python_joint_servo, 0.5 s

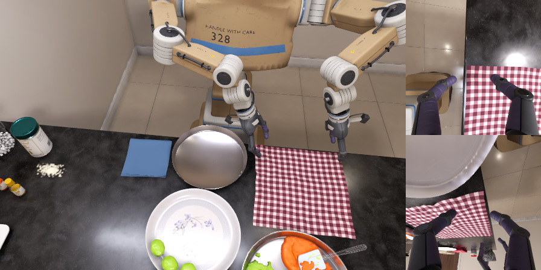R joints 97 -9 -97 66 -57 6 7, 445 115 43, 14 45 -88, -95 31 0, 65, tips 0 -41 146, 0 41 146. L joints 121 31 -129 102 -75 5 -19, 434 365 43, 13 29 -95, 98 8 16, 65, tips 0 41 146, 0 -41 147. Torso joints 487. Camera 1024 -19 867, -58 -7 -81, -11 99 0
right.servo_j([1.695, -0.155, -1.686, 1.154, -0.989, 0.100, 0.114])
right.gripper.move(0.065)
right.move_thumb(0.000, -0.041, 0.146)
right.move_index(0.000, 0.041, 0.146)
left.servo_j([2.105, 0.537, -2.258, 1.783, -1.308, 0.094, -0.331])
left.gripper.move(0.065)
left.move_thumb(0.000, 0.041, 0.146)
left.move_index(0.000, -0.041, 0.147)
torso.move(0.487)

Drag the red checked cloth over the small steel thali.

right.servo_j([1.755, -0.127, -1.490, 1.135, -1.132, 0.052, 0.668])
right.move_thumb(0.000, -0.042, 0.146)
left.servo_j([2.224, 0.571, -2.249, 1.644, -1.325, 0.257, -0.503])
left.move_index(0.000, -0.041, 0.146)
